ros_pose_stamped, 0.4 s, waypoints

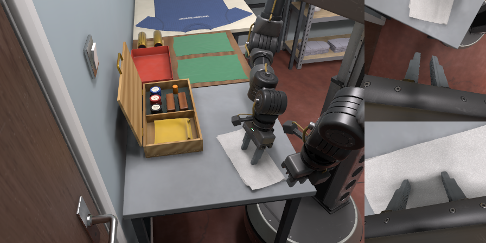R 389 -8 816, 22 -4 -97, -18 -98 0, 60. L 424 211 944, -5 -25 -97, -99 17 0, 20. Camera 852 500 1553, -31 -69 -66, -89 46 -6
right_pose: {position: {x: 0.3894, y: -0.0079, z: 0.8157}, orientation: {x: 0.989, y: -0.089, z: 0.114, w: 0.012}}
right_gripper: {position: 0.0603}
left_pose: {position: {x: 0.4245, y: 0.2105, z: 0.9436}, orientation: {x: 0.638, y: -0.759, z: 0.083, w: 0.100}}
left_gripper: {position: 0.0197}

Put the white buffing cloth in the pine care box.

right_pose: {position: {x: 0.3895, y: -0.0083, z: 0.8136}, orientation: {x: 0.989, y: -0.089, z: 0.116, w: 0.015}}
right_gripper: {position: 0.0405}
left_pose: {position: {x: 0.4248, y: 0.2106, z: 0.9436}, orientation: {x: 0.638, y: -0.759, z: 0.083, w: 0.100}}
